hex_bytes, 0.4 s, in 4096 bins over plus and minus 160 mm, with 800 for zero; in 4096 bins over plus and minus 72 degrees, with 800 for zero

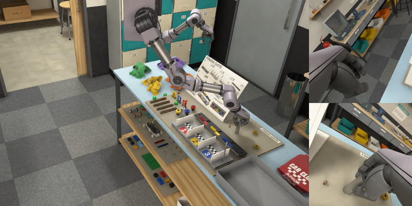R 560 1117 1434, 0 100 0, 97 0 25, 18, tips 15 30 125, 22 63 125, 5 64 125, -11 40 66, -27 38 59. L 425 879 2090, 0 100 0, -100 0 1, 17, tips 15 -31 124, 22 -62 126, 5 -63 125, -11 -40 66, -27 -38 59. Base. Camera 1203, 2 57 82, 100 -4 0

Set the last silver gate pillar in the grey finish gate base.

8017FE792800800800FF88108BD7BD7F37927DB80078E7D48027FC7C58017FE7DB800800800800800800D24800800800800800800800800800800800800800800800800800800
